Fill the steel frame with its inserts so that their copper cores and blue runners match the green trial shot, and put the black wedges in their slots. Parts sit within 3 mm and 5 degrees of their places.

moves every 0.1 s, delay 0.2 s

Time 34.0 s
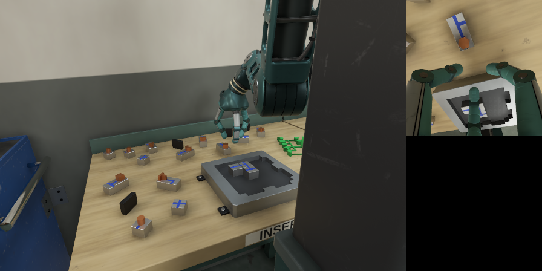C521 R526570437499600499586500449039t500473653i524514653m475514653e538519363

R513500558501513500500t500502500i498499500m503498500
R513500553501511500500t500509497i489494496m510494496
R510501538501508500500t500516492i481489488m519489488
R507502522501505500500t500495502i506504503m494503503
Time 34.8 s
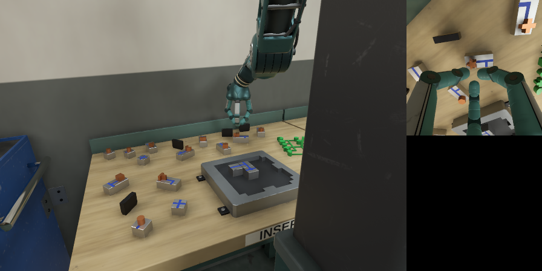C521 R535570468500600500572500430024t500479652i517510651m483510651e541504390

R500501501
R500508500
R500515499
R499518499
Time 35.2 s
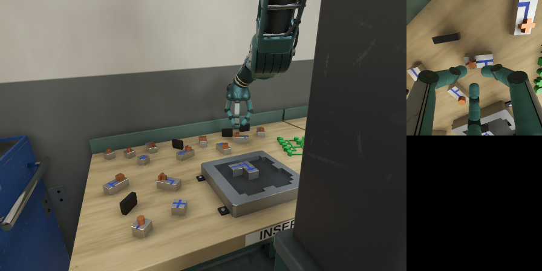C521 R535572468500600500572500430028t500477652i519511652m481511652e541504390

R499517499
R500514499
R500511500
R500508500
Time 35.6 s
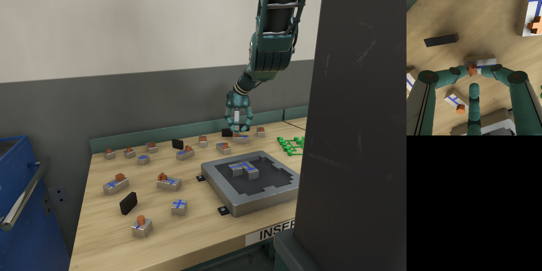C521 R535579467500600500572500430028t500477652i519511652m481511652e541503392

R500505500
R500502500
hold
hold
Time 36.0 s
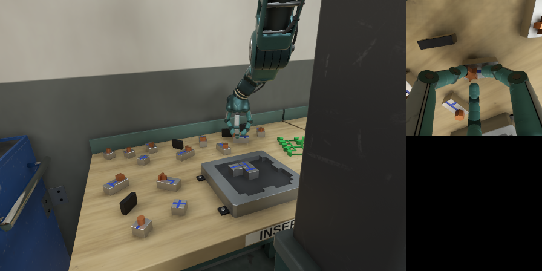C521 R535581467500600500572500430028t500477652i519511652m481511652e541502393

Rt500505500i496498500m503498500
hold
Rt500505500m503498500
Rt500499500i496498500m504498500
Ri496498500
Ri496498500m504498500
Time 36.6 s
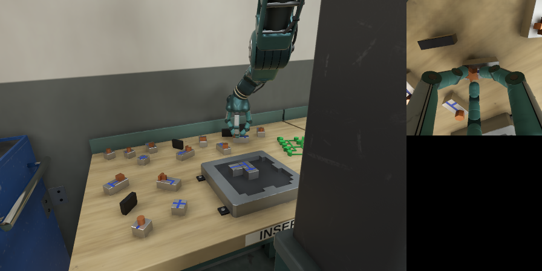C521 R535581467500600500572500430021t500481653i516509652m484509652e541502393

Ri496498500m504498500
Ri496498500m504498500
Ri496498500m504498500
Ri498499500m499500500
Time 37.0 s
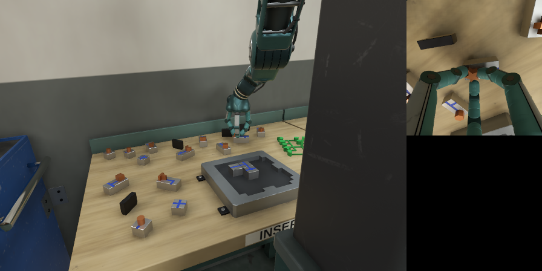C521 R535581467500600500572500430016t500479653i512507652m488507652e541502393

Rt500511495i488493492m512493492
Rt500523488i474485479m526485480
Rt500527485i470483474m529483476
Rt500529482i469482471m529483474
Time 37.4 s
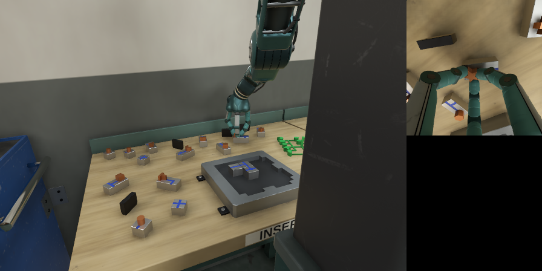C521 R535582467500600500572500430009t500481652i508505651m492505650e541502393

hold
hold
Rm528483475
hold
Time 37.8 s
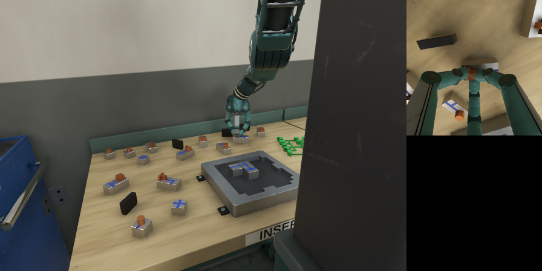C521 R535582467500600500572500430006t500482651i507504650m493504650e541502393

R500498501
hold
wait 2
R501491500
R500481499
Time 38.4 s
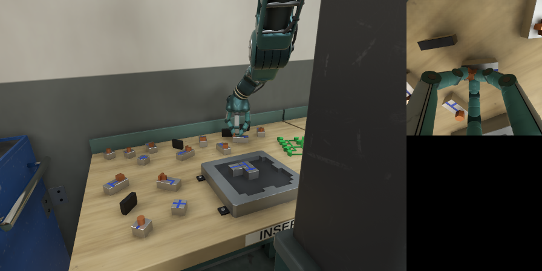C521 R535582468500600500572500430006t500482651i507504650m493504650e541502393

R499467496501499500500
R497455489500498500500t500531480i468480469m530482473
R493456472500495500500t500534476i465479463m533480467
R489466456500492500500t500537472i462477457m536479461
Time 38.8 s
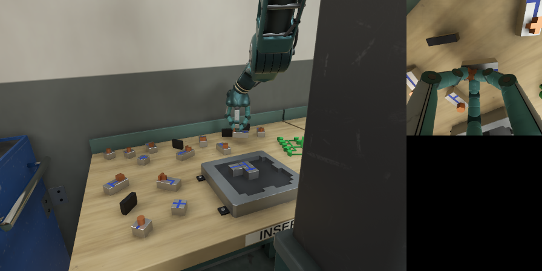C521 R534571467500600501573501431006t500482651i507504650m493504649e541506387

R487482444499489500500t500538471i461476454m537478459
R487493441499488500500i461476454m537478459
R488499439499488500500i462476454m537478459
R488500439499487500500i462476454m537478459
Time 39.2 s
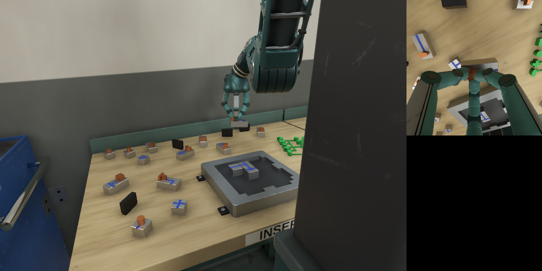C521 R529560447500600501581501441005t500482651i506504650m493504649e538517369

R489501438499486500500i462476454m537478459
R491501438500486500500i462476454m537478459
R492503442500486500500i462476454m537478459
R494507449499487500500i462476454
